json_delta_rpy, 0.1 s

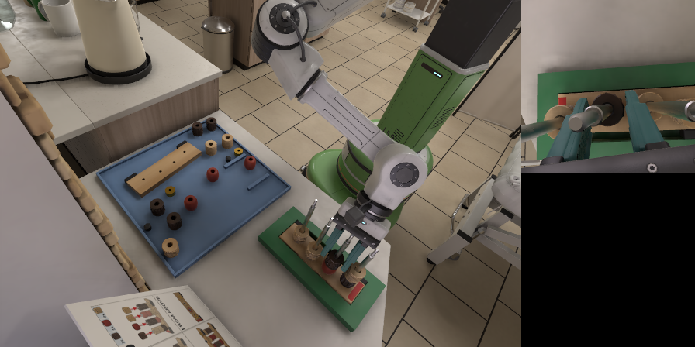R 691 383 809, 46 20 -87, 39 -92 -1, 38. Base. Camera 1004 497 1366, -38 -52 -77, -88 47 11

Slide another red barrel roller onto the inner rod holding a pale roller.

{"arm": {"position": {"x": -10.8, "y": -4.9, "z": 5.2}}}
